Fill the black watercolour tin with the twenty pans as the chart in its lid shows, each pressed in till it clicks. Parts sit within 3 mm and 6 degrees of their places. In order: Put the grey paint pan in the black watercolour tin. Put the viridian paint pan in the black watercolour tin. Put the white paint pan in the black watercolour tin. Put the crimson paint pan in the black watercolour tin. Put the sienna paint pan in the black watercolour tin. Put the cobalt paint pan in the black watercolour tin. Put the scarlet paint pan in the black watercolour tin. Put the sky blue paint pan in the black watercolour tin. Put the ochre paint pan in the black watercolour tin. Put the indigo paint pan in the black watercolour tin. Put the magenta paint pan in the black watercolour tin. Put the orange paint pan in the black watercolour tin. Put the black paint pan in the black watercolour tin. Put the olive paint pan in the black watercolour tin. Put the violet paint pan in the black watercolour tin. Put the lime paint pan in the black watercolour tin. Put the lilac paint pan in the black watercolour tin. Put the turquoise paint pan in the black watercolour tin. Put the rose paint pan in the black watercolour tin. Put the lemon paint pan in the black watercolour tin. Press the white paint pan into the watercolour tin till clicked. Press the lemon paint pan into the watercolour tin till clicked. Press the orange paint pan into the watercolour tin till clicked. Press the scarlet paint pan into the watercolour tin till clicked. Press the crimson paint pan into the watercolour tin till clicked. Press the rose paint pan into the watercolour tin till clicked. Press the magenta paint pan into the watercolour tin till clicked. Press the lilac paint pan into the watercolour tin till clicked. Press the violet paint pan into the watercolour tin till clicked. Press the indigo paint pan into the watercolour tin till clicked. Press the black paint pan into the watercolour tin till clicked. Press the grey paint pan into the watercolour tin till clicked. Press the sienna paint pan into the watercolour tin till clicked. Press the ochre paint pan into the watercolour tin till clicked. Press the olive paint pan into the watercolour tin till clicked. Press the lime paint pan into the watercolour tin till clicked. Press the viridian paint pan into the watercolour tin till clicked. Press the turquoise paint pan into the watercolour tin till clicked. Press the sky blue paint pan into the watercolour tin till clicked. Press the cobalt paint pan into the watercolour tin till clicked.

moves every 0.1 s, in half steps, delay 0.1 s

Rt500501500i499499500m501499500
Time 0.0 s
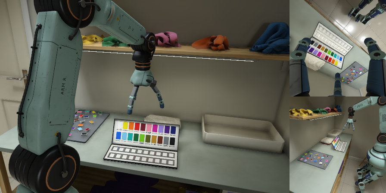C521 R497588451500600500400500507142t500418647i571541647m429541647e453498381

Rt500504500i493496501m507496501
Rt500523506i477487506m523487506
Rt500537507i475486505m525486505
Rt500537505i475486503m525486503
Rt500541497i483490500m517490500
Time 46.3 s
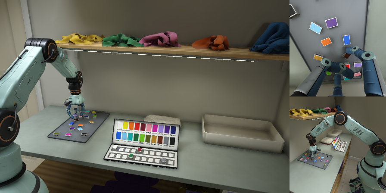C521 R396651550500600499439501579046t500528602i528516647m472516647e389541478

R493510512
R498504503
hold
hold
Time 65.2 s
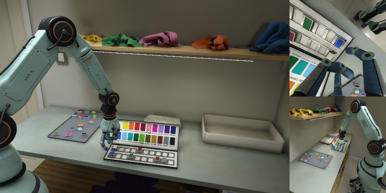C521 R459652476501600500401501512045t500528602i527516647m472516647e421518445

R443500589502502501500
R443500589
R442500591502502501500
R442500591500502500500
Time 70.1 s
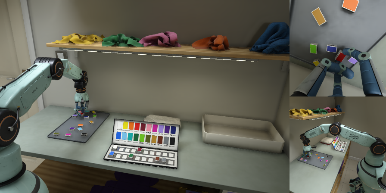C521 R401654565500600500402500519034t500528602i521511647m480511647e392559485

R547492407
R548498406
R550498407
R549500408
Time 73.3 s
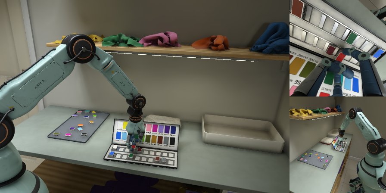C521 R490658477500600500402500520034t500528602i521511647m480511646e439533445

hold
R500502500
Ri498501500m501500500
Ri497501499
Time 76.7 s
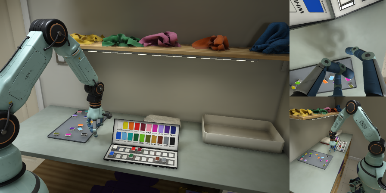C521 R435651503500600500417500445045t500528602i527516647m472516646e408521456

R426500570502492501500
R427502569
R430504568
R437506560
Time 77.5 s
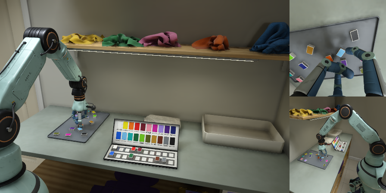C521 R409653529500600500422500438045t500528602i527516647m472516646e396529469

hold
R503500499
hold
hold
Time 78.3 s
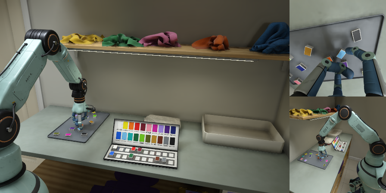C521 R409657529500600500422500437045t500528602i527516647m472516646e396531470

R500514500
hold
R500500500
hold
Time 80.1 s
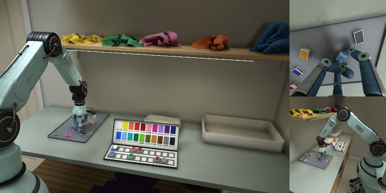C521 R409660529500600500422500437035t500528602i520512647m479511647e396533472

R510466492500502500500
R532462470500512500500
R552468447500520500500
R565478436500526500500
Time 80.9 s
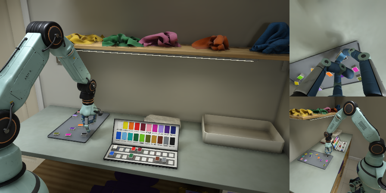C521 R427651511500600501409500458035t500528602i520512647m479512647e405522460

R572500429500528500500
R571500430500528500500
R572500429498528499500
R572500429498526499500
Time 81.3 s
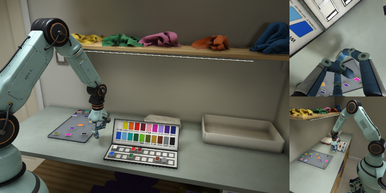C521 R443651495500600501403500478035t500528602i520512647m479512647e413519453

R572500429498526499500
R574500430500528500500
R570502432500526500500
R566506434498524499500
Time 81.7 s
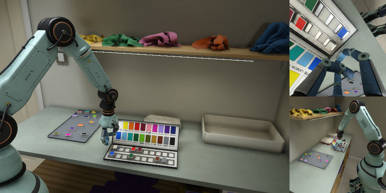C521 R459651479499600501400499498035t500528602i520512647m479512647e421518446

R557508443498522499500
R541514462
R521518480
R507512492
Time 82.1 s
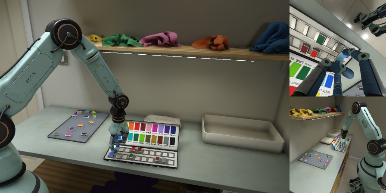C521 R471653467499600501401499513035t500528602i520512647m479512647e429520441

hold
hold
R500500500500502500500
hold
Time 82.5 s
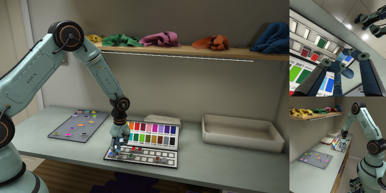C521 R472655466500600500401500513035t500528602i520512647m479512647e430521441

R502502501
R501512503
R499522502
R500522500
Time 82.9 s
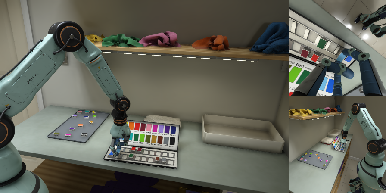C521 R473656466500600500401500514035t500528602i520512647m479512647e431522441

R500516500
R500508500
R500504500i499500500m502500500
Ri499499499m503500500
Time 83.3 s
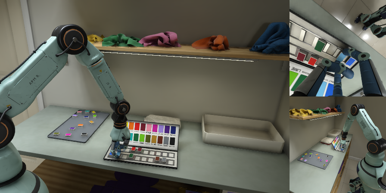C521 R473659466500600500401500514034t500528602i520512647m479511647e432524442

Rm504500499
Ri507504499m495505500
R500502500i511508499m489508499
Ri512509499m488508499
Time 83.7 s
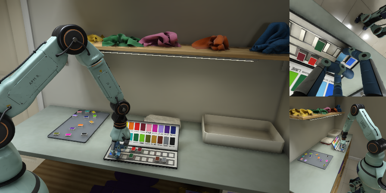C521 R473660466500600500401500514036t500528602i523512647m479512647e432524442

Ri506504500m492503500
Ri499499501m500499500
Ri494496501m503497500
Ri491494502m504498500
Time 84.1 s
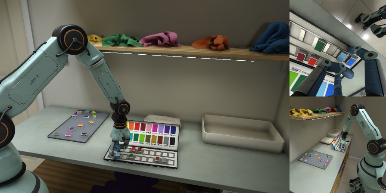C521 R473660467500600500401500514052t500528602i531518646m468518646e432524442

Ri495497500
Ri500500499
Ri503502499
hold
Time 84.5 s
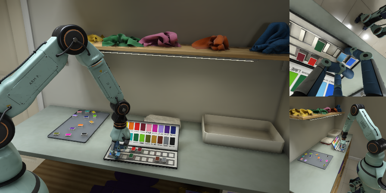C521 R473660466500600500401500514044t500528602i525514647m472516646e432524442

hold
hold
R499482502
R491464507500498500500
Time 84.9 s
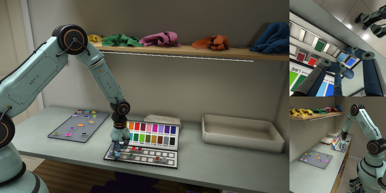C521 R473659466500600500401499514046t500528602i528516647m472516646e432524442

R468460527500488500500
R446464549500478500500
R435478564500474500500
R429492570500474500500
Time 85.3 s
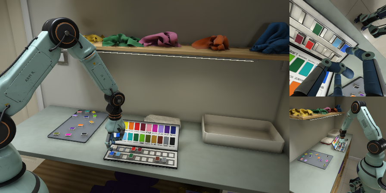C521 R462651476500600500400500500046t500528602i528516647m472516646e423518444

R430500575500472500500
R437500579500472500500
R442500584500472500500
R445500586502474501500
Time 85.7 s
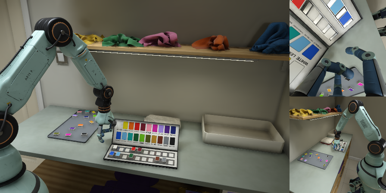C521 R450651491501600500402501482046t500528602i528516647m472516646e416519450

R448502588502474501500
R455500589500474500500
R455500592500472500500
R458500591502472501500
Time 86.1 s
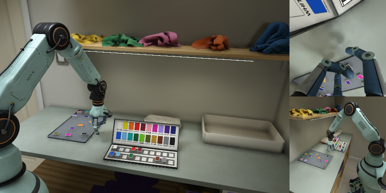C521 R438651511501600499407501462046t500528602i528516647m472516646e410523459

R460502592502474501500
R462502593502474501500
R460500592502472501500
R460502592502472501500
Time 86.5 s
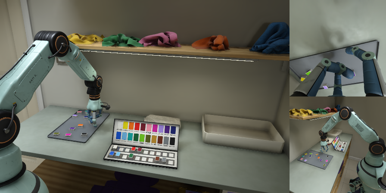C521 R429651531500600500417500444046t500528602i528516647m472516646e406532468

R463504587500476500500
R466506578500478500500
R476510553502486501500
R487514530
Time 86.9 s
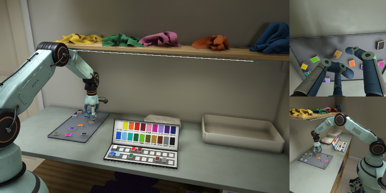C521 R421652549500600499429500430046t500528602i528516647m472516646e402544477

R495508513
hold
R500500500
hold
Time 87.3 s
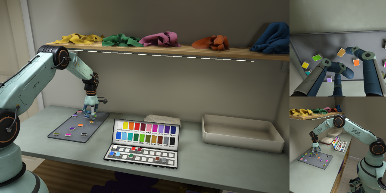C521 R420653552500600500429500429046t500528602i528516647m472516646e401547479

R500502500
R498514499
R497526498
R498530499
R500526500
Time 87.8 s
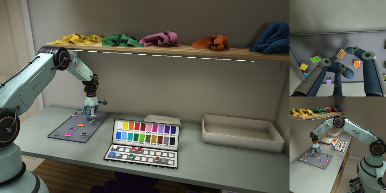C521 R420656552500600500429500429046t500528602i528516647m472516646e401549480

R500514500
hold
hold
Ri492495500m508495500
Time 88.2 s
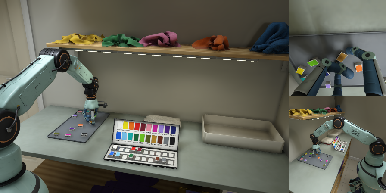C521 R420660552500600500429500429046t500528602i528516647m472516646e401551481

hold
Ri493496500
hold
Ri496499499m504499500
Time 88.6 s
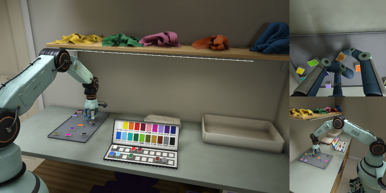C521 R420660552500600500429500429036t500528602i522512647m478512647e401551481

Ri495499499m506498499
Ri493498498m508498499
Ri492498498m509498498
Ri490498497m510499497
Ri489498497m511499496
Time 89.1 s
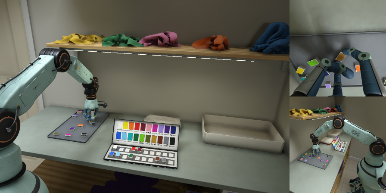C521 R420660552500600500429500429034t500528602i521511647m479511648e401551481

hold
hold
R504482493
R508462482500504500500
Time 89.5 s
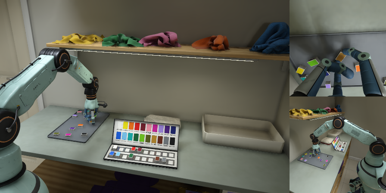C521 R420660551500600500429500429034t500528602i521511647m480511647e401551481

R521458452500512500500
R535468421500518500500
R542480404500522500500
R545492399500522500500
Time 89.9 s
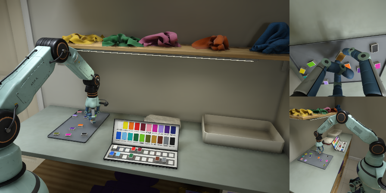C521 R425652539500600501423501437034t500528602i521511647m480511647e403539474

R545498399498522499500
R544500401498522499500
R546500402499522502500
R549500401499524502500
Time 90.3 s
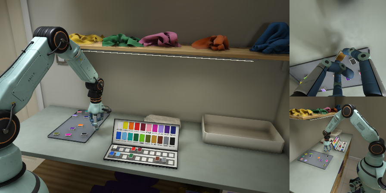C521 R435651517500600501413501451034t500528602i521511647m480511647e408527463

R554500404498524499500
R563500409498522499500
R570500416498522499500
R573500422498522499500
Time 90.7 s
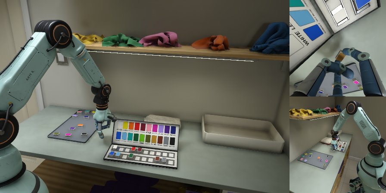C521 R448651496500600501405500467034t500528602i521511647m480511647e414521454

R581500429498522499500
R587500435498522499500
R592500442500522500500
R595500449500522500500
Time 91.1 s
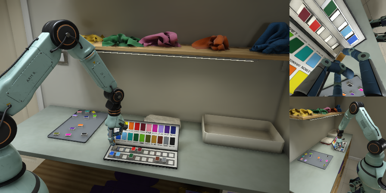C521 R467651480500600501401500484034t500528602i521511647m480511647e424521447

R600500452498522499500
R601500455498522499500
R600500456498524499500
R597502457501522498500
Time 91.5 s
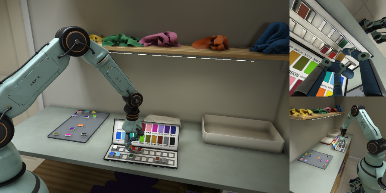C521 R489651470500600500400500501034t500528602i521511647m480511647e435525441

R594504458501520498500
R587508463498520499500
R562516474498512499500
R534518485501504498500
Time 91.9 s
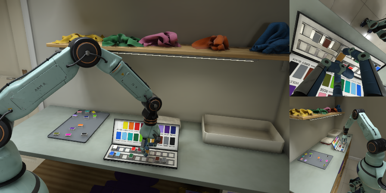C521 R509653461500600500401500517034t500528602i521511647m480511647e446534436

R513512494
R503504499
hold
hold
R499512502498500499500
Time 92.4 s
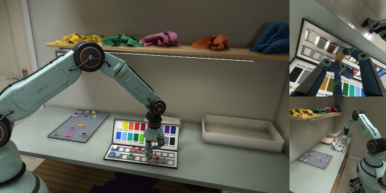C521 R512655460500600501402500517034t500528602i521511647m480511647e449537435

R499522502
R499524502
R500516500
R500508500
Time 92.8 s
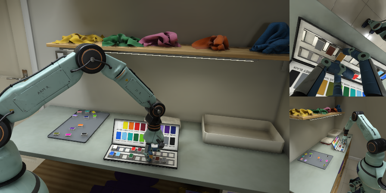C521 R512658460501600500401501517034t500528602i521511647m480511647e450539436

Ri498501499m500501499
Ri497501498
Ri495502497m501502498
Ri503505498m493505499
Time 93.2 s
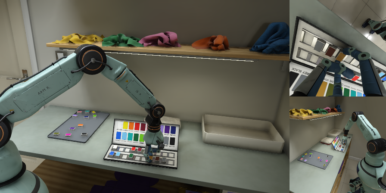C521 R512659460501600500402501517035t500528602i522511647m479511647e451540436

Ri507507499m488508499
Ri511507501m485509500
Ri508503502m495502501
Ri502499501m502498501
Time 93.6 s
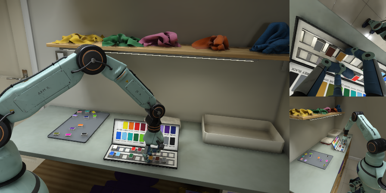C521 R512660460501600500402501517048t500528602i527517646m469518646e451540436

Ri497498500m506497501
hold
hold
hold
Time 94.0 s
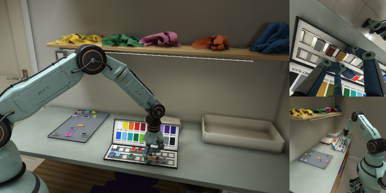C521 R512660460501600500402501517047t500528602i529516647m471517647e451540436

hold
R495482501
R484464504
R452460511
